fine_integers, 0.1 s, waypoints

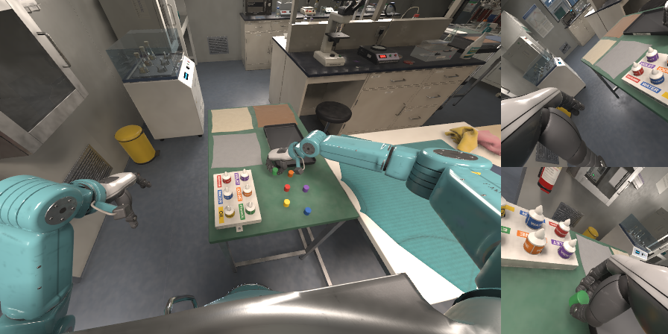R 545 -174 879, 1 0 -100, 69 73 0, 16, tips 15 30 124, 22 62 126, 4 59 125. L 379 254 1020, 0 0 -100, -100 0 0, 96, tips 15 12 123, 21 -106 124, 4 -106 125. Base. Head -8 50. Camera 123 -11 1427, 64 -9 -77, -14 -99 0
54533,-17419,87942,11607,29124,30,1568,1513,2994,12397,2182,6207,12566,379,5917,12530,37873,25408,101995,22209,-22209,-7,9600,1514,1198,12309,2122,-10567,12424,412,-10620,12530,0,0,0,-1388,8720

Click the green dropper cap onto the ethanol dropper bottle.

53577,-16562,93187,11539,29183,6,120,1624,3836,12164,2125,5583,12395,411,5663,12372,37873,25413,101993,22209,-22209,-9,9600,1513,1198,12309,2122,-10567,12424,412,-10621,12529,-5,-21,0,-1412,8718
